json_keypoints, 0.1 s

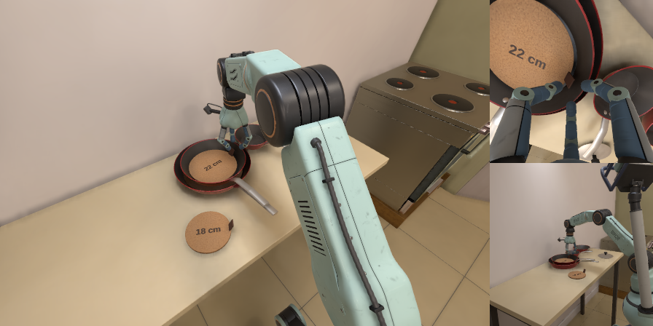R 569 -166 74, 1 1 -100, 9 -100 -1, 35, tips 0 -24 147, 23 13 147, -23 13 147. Base. Camera 47 162 571, 59 -42 -69, -58 -81 0
{"arm": {"points": [567.8, -167.5, 194.0, 566.7, -138.8, 74.3, 571.5, -193.5, 73.7], "thumb": [0.0, -24.2, 146.7], "index": [23.1, 12.6, 147.0], "middle": [-22.6, 12.6, 146.7]}, "base": [0.0, 0.0, 0.000]}

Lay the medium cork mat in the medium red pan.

{"arm": {"points": [568.6, -171.8, 203.0, 567.4, -143.4, 83.3, 572.1, -197.2, 82.7], "thumb": [0.0, -24.0, 146.7], "index": [21.1, 12.6, 147.0], "middle": [-21.6, 12.6, 146.7]}}
